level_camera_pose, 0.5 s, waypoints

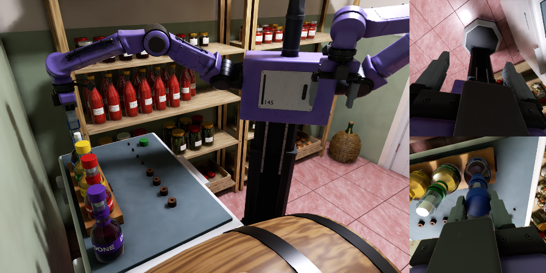R -490 426 911, 0 100 -1, -52 0 86, 42. L 368 283 748, 0 100 0, -98 0 18, 94. Base. Camera 1522, 0 47 88, 100 0 0
R377606478500600499448500586042 L592571437500600500402500518094 B500500500

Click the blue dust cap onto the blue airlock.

R378606478500600500448500586065
